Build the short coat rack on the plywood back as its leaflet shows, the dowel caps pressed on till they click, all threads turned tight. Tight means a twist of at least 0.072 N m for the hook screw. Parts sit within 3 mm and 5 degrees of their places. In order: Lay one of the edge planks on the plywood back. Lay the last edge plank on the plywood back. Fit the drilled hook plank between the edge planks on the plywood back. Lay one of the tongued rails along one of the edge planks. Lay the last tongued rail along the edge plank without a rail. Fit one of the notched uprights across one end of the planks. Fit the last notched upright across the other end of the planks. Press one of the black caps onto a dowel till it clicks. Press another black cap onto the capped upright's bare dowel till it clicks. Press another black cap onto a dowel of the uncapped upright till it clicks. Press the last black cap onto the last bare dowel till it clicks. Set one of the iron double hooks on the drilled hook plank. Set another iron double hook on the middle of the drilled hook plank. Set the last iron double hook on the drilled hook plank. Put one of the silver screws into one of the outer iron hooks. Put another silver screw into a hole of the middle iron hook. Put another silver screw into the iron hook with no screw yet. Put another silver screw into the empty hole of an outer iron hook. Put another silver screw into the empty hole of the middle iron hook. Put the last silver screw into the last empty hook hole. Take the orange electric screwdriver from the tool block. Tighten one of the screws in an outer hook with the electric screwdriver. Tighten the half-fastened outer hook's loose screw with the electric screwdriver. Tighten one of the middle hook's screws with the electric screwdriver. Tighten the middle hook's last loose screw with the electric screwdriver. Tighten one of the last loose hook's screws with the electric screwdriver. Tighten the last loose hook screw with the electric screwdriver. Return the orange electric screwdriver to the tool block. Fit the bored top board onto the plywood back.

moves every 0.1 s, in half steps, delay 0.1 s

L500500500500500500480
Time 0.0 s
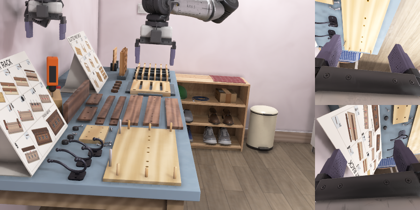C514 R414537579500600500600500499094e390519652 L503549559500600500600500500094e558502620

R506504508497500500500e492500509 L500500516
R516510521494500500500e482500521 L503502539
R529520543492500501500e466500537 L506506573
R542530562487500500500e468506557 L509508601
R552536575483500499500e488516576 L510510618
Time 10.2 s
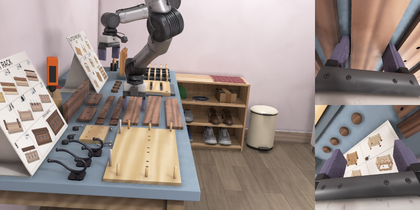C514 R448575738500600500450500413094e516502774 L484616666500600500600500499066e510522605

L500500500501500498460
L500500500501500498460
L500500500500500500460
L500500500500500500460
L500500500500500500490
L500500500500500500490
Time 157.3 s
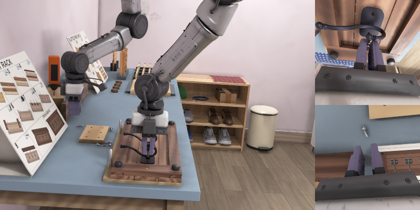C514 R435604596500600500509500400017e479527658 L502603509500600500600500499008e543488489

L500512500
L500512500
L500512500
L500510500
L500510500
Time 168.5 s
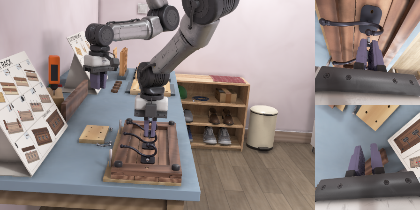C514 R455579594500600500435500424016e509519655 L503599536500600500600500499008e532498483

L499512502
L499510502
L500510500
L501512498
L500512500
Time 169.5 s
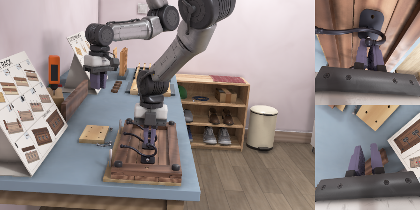C514 R455579594500600500435500424016e509519654 L502606536500600500600500499008e531501486

L500510500
L498512499
L500512500
L499510502
L500510500
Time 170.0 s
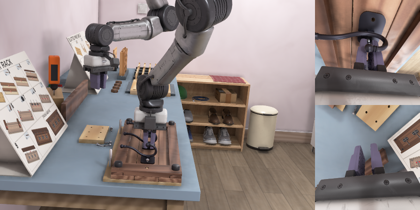C514 R455579594500600500435500424016e509519654 L502609536500600500600500499008e529503486

hold
L500502500
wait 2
R499500502500500500540 L500500500500500500510
R499500502500500500540
R500500500500500500540
R501500498500500500540
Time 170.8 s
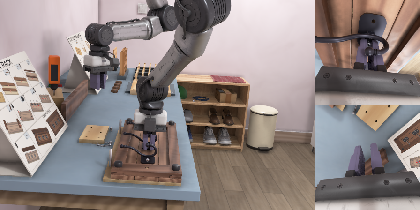C514 R455579594500600500435500424016e509519655 L502610536500600500600500499008e529504487

R500500500500500500540
R500500500500500500540
R500500500500500500540
R500500500500500500540
R500500500500500500533
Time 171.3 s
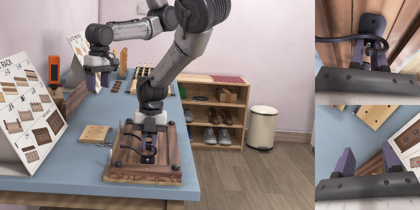C514 R455579594500600500435500424059e509519655 L502610536500600500600500499018e529504487

hold
hold
hold
hold
hold
R500504497500504500500 L500490500
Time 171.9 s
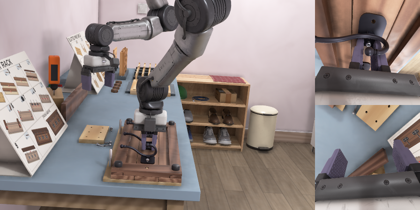C514 R455579594500600500435500424092e509519655 L502610536500600500600500499018e529504487

R501510490501512498500 L500470500
R501518480501524498500 L501444498
R502528470500538500500 L501416498e525458467
R502534463499550502500 L500394500e526450459
R502536457500554500500 L497384497e528444461
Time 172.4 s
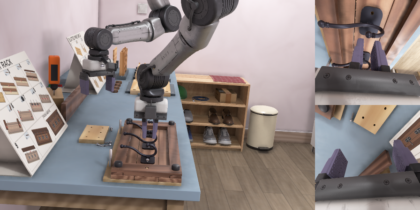C514 R455583590500600500422500437092e511520647 L502598536500600501600500499018e533498482

R503538459500554500500 L484396482e516448456
R501540459502556501500 L458430447e487466437
R501544462502554501500 L436464420e461482423
R501550464500546500500 L424486407e445490420
R502550476500532500500 L424498407e437490423
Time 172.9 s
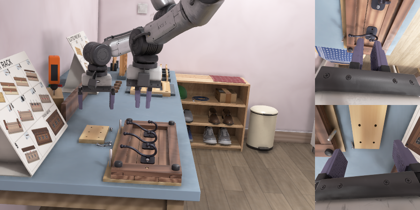C514 R456594579500600500401500485092e515519626 L494575526500600501600500499018e532487467

R500544487499516502500 L425502409e434486426
R500532497 L433500421e439484439
R500516500500502500500 L451500443
L470500464
R500498500 L487500484
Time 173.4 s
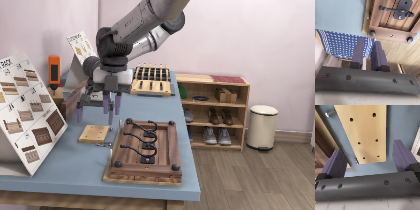C514 R456604575500600500400500501092e512519620 L476575504500600501600500499018e516483449

hold
hold
hold
R500514500
R499528502
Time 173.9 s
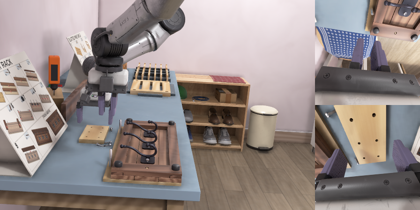C514 R456604575500600500400500501092e513519620 L475575502500600501600500499018e515482448

R499538502
R500542500
R500536500
R500524500
R502512501
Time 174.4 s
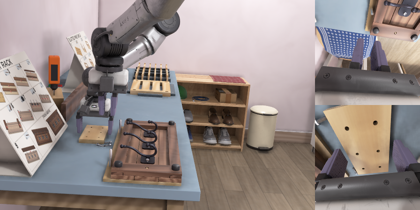C514 R456614575500600500400500501092e508521619 L475575502500600500600500499018e515482448

hold
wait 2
R500500500500500500460
R500500500500500500460
R500500500500500500460
R500500500500500500460
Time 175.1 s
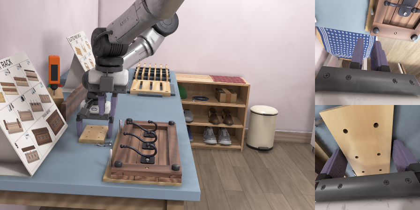C514 R456615576500600500400500501090e507522618 L475575502500600500600500499018e515482448

R500500500500500500460
R500500500500500500490
R499500502500500500490
R492500509500500500490e494504513
R486500517
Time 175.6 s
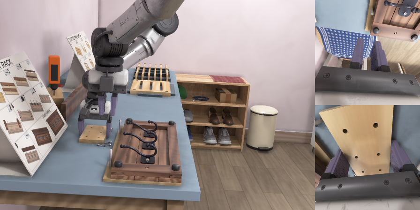C514 R456615576500600500400500501079e507522618 L475575502500600500600500499018e515482448

R484498523
R484500523
R485500524
R486500520
R493500512
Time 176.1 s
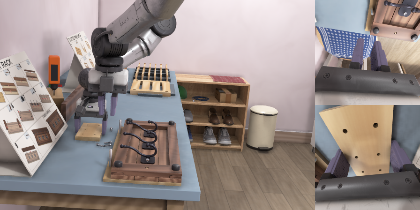C514 R452615582500600500400500501079e505523623 L475575502500600501600500499018e515482448

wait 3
R498500499500500500511
hold
hold
R500500500
hold
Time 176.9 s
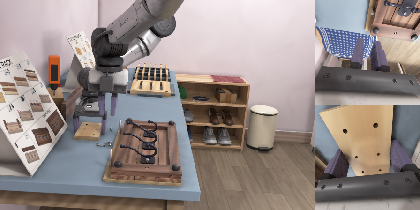C514 R451615583500600500400500501086e505523624 L475575502500600500600500499018e515482448

hold
R500490500
R500470500
R504454493500490500500
R508448478500472500500e514494514
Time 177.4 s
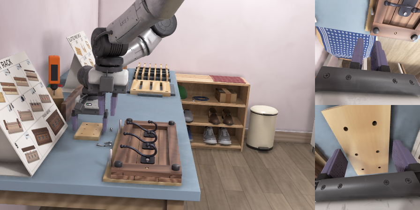C514 R451612583500600500400500501090e506523624 L475575502500600501600500499018e515482448

R511458462500456500500e498502514
R513480453500444500500e482508509
R514496449500440500500e472512502
R512500448500438500500e467514499
R515500448500438500500e465514494
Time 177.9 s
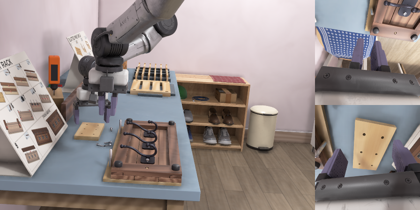C514 R454604573500600500409500459090e505523626 L475575502500600500600500499018e515482448

R515500448500438500500
R514500449500438500500
R513500451498440499500
R512500458498450499500
R509500468500464500500
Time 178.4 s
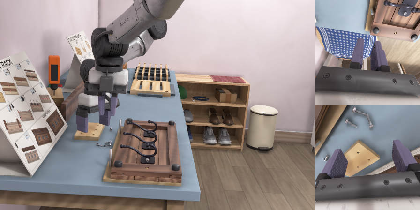C514 R458604558500600500447500415090e496526624 L475575502500600500600500499018e515482448

R505500481500480500500
hold
R500500500
R500500500500500500500
hold
R500500500500500500460
R499500502500500500460
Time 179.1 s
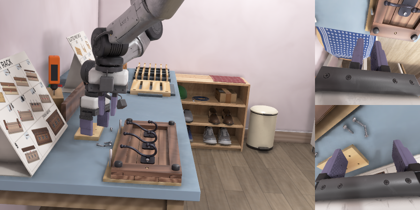C514 R459604554500600500464500407090e493527621 L475575502500600500600500499018e515482448

R499500502500500500460
R500500500
R500500500500500500460
R500500500500500500460
R500500500500500500460
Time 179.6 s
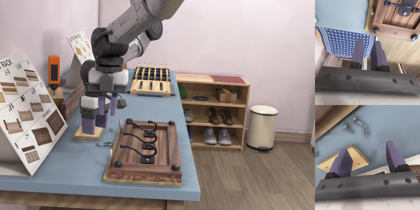C514 R459604554500600500464500407063e493527622 L475575502500600500600500499018e515482448

R500500500500500500460
R500500500500500500465
hold
hold
hold
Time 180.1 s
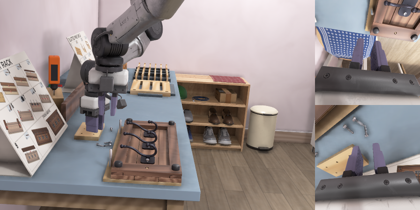C514 R459604554500600500464500407018e493527622 L475575502500600500600500499018e515482448

hold
hold
R500504500
R500510500500498500500
R498514499500496500500
R500516497
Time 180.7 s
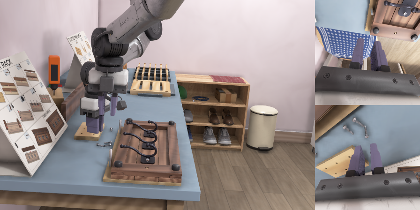C514 R459606554500600500465500406015e492527621 L475575502500600500600500499018e515482448

R501516498500498500500
R500514500500496500500
R500514500e486504501
R500516500
R500516500
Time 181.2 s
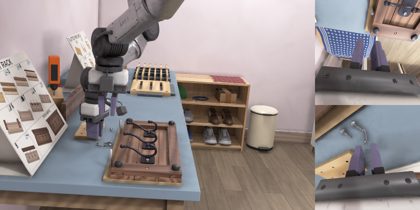C514 R459610554499600500467500406015e490527620 L475575502500600500600500499018e515482448

R501514498
R500516500
R499516502
R500516500
R500516500
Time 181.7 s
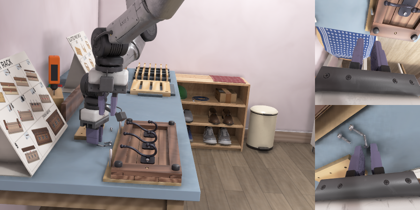C514 R459614554499600500467500406015e488528619 L475575502500600500600500499018e515482448

R500514500
hold
hold
R500500500498500499485
hold
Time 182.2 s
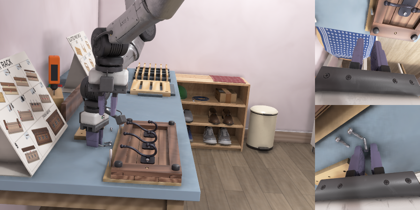C514 R459616554500600500467500406015e487528618 L475575502500600500600500499018e515482448

hold
hold
hold
hold
R500496500
R500476500
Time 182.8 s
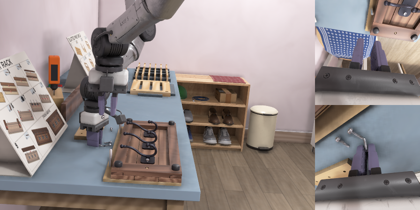C514 R459616554500600500467500406008e487528618 L475575502500600500600500499018e515482448

R502456510
R504456548
R506466589
R507482616e526496608
R508494624e518490612
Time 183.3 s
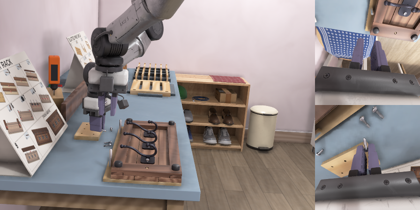C514 R460607567500600499467499406008e494527630 L475575502500600501600500499018e515482448

R507500629e518482609
R508502627e516476605 L501500498498500499500
R508502627e512470604
R508506621e508468596
R506526589e498480558
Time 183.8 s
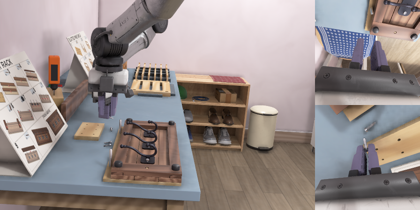C514 R462606601500600499467500406008e498522660 L475575502500600500600500499018e515482448

R503546549 L500500500
R500546518
R500534506
R500516500
hold
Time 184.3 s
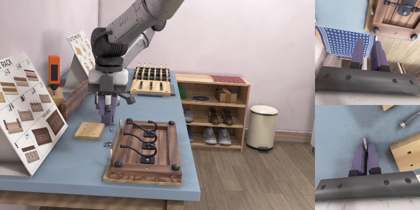C514 R463616611500600500467500406008e497520667 L475575502500600500600500499018e515483448

hold
R502500501502500501510
R500500500500500500509
hold
R499500502
hold
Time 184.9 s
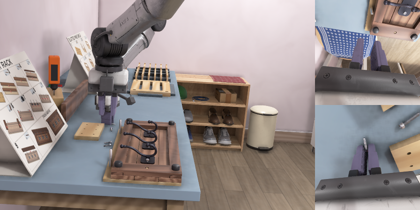C514 R462616611500600499467500406008e497520666 L475575502500600500600500499018e515483448

hold
R500498500 L500498500
R500482500 L500482500
R503462497 L500464506
R518448491500502500500 L501456533
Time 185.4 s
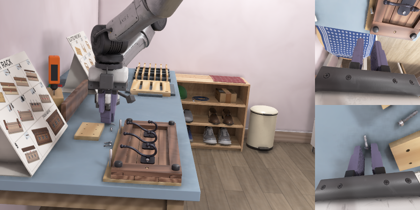C514 R462613611500600499467500406017e497520667 L475572502500600500600500499018e515482447

R534444487503504500500 L500458562e521524531
R542462488503506500500 L501474589e528552560
R536486486500506500500 L499492601e531570584
R523498491500504500500 L500500602e528570591
L500500594e520558585
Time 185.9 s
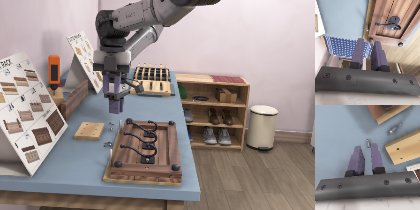C514 R471604608500600500463500407017e505516669 L475565523500600500600500500018e521491459

L500500571e513542566
L500500547e507526545
L500500521
hold
hold
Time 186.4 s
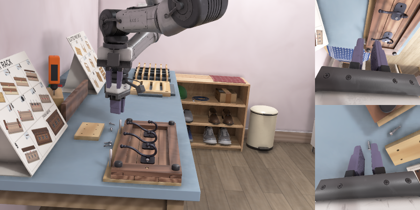C514 R471604608500600500463501407017e506516668 L475565537500600500600500499018e524501475

L500500500
hold
R500512500
R500534500
R500546500
R500544500e482512487
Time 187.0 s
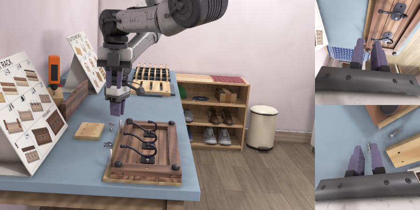C514 R471607608500600501463501407017e506517667 L475565537500600500600500499018e524501475

R502536501
R500526500
R501516498
hold
hold
